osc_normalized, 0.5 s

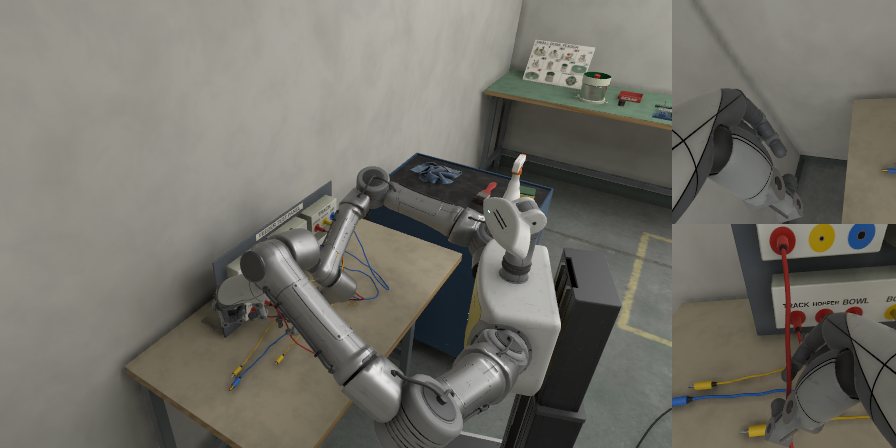R 651 14 96, 31 51 -80, 80 -60 -7, 10, tips 17 32 122, 18 70 124, 7 46 80, -11 44 71. L 602 349 462, 5 -17 -98, -96 -29 0, 10, tips 17 -32 122, 18 -70 124, 7 -47 80, -11 -43 71. Base. Camera 245 1027 1171, 20 -81 -54, -97 -24 1

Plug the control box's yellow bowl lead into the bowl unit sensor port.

[-0.044, 0.020, -0.285, -0.066, -0.086, 0.466, 0.81, 0.000, 0.000, 0.000, 0.000, 0.000, 0.000, 0.000, 0.000, 0.000, 0.000, 0.000, 0.000, 0.000, 0.000, 0.000, 0.000, 0.000, 0.000, 0.81, 0.000, 0.000, 0.000, 0.000, 0.000, 0.000, 0.000, 0.000, 0.000, 0.000, 0.000, 0.000, 0.000, 0.000, 0.000]
